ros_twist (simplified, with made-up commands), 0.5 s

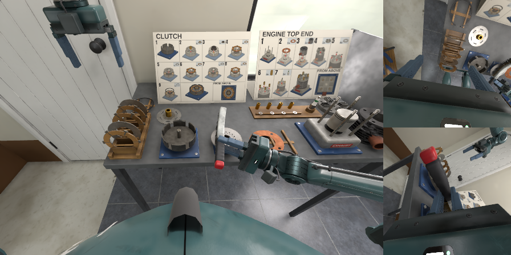R 391 -100 76, 42 90 7, 14 -14 98, 17. L 534 243 266, 0 0 -100, 0 -100 0, 110. Base. Camera 109 -2 434, 70 -2 -72, -3 -100 0

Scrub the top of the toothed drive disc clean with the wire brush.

right_twist: {linear: {x: -0.079, y: 0.016, z: 0.000}, angular: {x: 0.00, y: 0.00, z: 0.00}}
right_gripper: {position: 0.000}
left_twist: {linear: {x: 0.000, y: 0.000, z: 0.000}, angular: {x: 0.00, y: 0.00, z: 0.00}}
left_gripper: {position: 0.110}
cmd_vel: {linear: {x: 0.000, y: 0.000}, angular: {z: 0.000}}
